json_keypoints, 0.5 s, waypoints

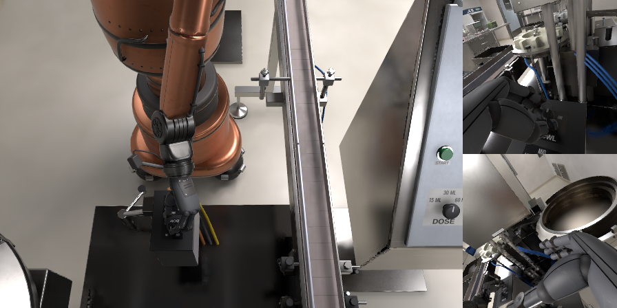R 430 -279 1288, 38 90 -24, 86 -43 -28, 81, tips 13 -10 103, 18 89 104, 3 90 105, -11 90 102. L 683 72 1005, 43 -39 -82, -75 -66 -8, 11, tips 13 -26 104, 20 -51 105, 5 -49 105, -9 -36 47. Camera 934 195 1842, -45 1 -89, 1 100 0
{"right": {"points": [385.1, -386.1, 1316.0, 387.0, -256.8, 1301.7, 473.2, -300.3, 1273.6], "thumb": [12.5, -10.3, 103.3], "index": [17.8, 89.0, 104.3], "middle": [3.3, 89.6, 105.3], "ring": [-10.6, 89.9, 102.2]}, "left": {"points": [631.3, 118.6, 1102.6, 671.3, 61.8, 1003.5, 694.3, 82.3, 1005.9], "thumb": [13.1, -26.5, 104.2], "index": [19.5, -50.7, 105.3], "middle": [4.7, -49.2, 105.0], "ring": [-8.7, -35.7, 46.9]}}

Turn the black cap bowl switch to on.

{"right": {"points": [385.0, -386.0, 1316.0, 386.9, -256.6, 1301.7, 473.2, -300.1, 1273.7]}, "left": {"points": [652.3, 134.6, 1099.8, 672.8, 68.6, 1001.2, 691.5, 75.5, 1002.5], "thumb": [12.1, -38.4, 100.2], "index": [18.3, -42.8, 102.7], "middle": [4.7, -44.2, 103.0], "ring": [-8.7, -36.7, 46.9]}}
